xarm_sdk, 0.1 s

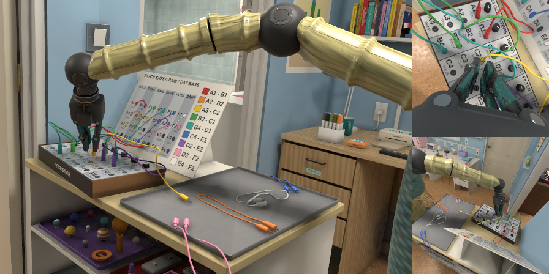R 1002 113 915, 35 -30 -89, -65 -76 0, 12. Base. Camera -20 678 1217, 69 -68 -23, -69 -72 8
arm.set_servo_cartesian([1001.8, 113.0, 915.2, -179.8, -27.6, -40.8])
arm.set_gripper_position(91)
base.move(0.0, 0.0, 0.0)

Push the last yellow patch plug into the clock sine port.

arm.set_servo_cartesian([982.8, 128.7, 961.9, -179.8, -27.5, -40.7])
